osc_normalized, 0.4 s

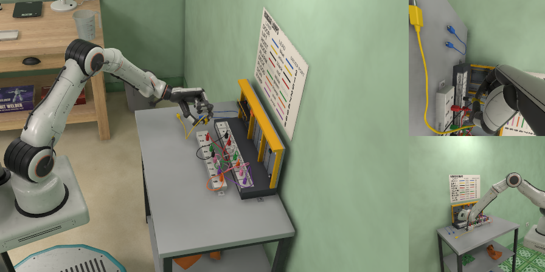R 756 153 900, 26 -81 -53, 97 23 12, 0, tips 24 52 155, 26 79 157, 9 64 89, -14 61 80, -31 60 73. Base. Camera 66 -1074 2033, 37 66 -65, 89 -45 4

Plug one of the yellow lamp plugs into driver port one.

[0.015, -0.029, -0.022, -0.081, 0.042, 0.046, 1.00, -0.006, -0.021, 0.010, -0.003, 0.020, 0.012, 0.000, 0.006, -0.005, 0.000, 0.000, 0.000, -0.004, 0.005, -0.006, 0.000, 0.000, 0.000]
